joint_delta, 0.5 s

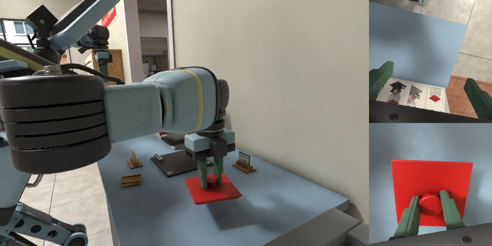R joints 130 75 -100 107 -88 88 -59, 466 -434 75, 0 0 -100, 100 0 0, 30. L joints 22 127 44 124 -42 92 -128, 333 275 315, 0 0 -100, 0 100 0, 110. Torso joints 348. Base. Camera 207 -829 338, 43 87 -24, 89 -45 -4

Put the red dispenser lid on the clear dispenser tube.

R616443540504590627535470 L501500500500500500500500
